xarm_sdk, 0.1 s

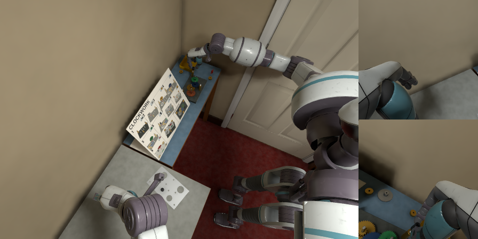R 558 -643 916, 1 1 -100, 97 -24 1, 1, tips 22 41 154, 24 70 156, 9 55 79. L 596 248 1149, 0 0 -100, -100 0 0, 119, tips 21 14 152, 30 -130 154, 6 -130 154. Base. Camera 403 280 1897, 12 -47 -88, -96 -28 2
right.set_servo_cartesian([558.1, -642.8, 915.5, 179.5, -0.5, 76.4])
right.set_gripper_position(6)
right.move_thumb(21.8, 41.3, 153.6)
right.move_index(24.2, 70.1, 155.6)
right.move_middle(8.9, 55.0, 79.1)
left.set_servo_cartesian([595.6, 248.2, 1148.8, -180.0, 0.0, -90.0])
left.set_gripper_position(850)
left.move_thumb(21.4, 13.6, 151.9)
left.move_index(29.9, -129.7, 153.6)
left.move_middle(5.8, -130.2, 154.5)
base.move(0.0, 0.0, 0.0)

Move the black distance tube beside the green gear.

right.set_servo_cartesian([558.8, -646.7, 913.7, 179.2, -0.2, 76.3])
right.set_gripper_position(3)
right.move_thumb(22.4, 49.6, 151.5)
right.move_index(25.3, 61.4, 152.6)
left.set_servo_cartesian([595.4, 248.6, 1148.8, -180.0, 0.0, -90.0])
left.move_thumb(21.4, 13.5, 151.9)
left.move_index(29.9, -129.6, 153.6)
left.move_middle(5.8, -130.1, 154.5)
base.move(0.0, 0.2, 0.0)
